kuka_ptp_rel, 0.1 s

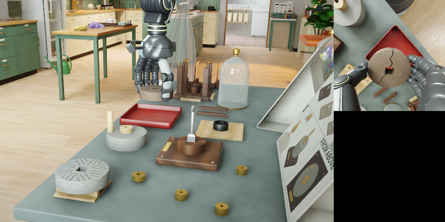R joints -22 59 9 105 -26 18 -65, 601 297 905, 0 -1 -100, -44 90 -1, 103, tips 0 -64 176, 30 54 178, 0 62 178, -30 55 178. Torso joints 746. Camera 588 -850 1190, 4 95 -30, 100 -4 2

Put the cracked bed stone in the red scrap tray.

PTP_REL {A1 0.06, A2 1.04, A3 -0.04, A4 -0.43, A5 -0.55, A6 -0.74, A7 -0.45}
GRIP(88.0)
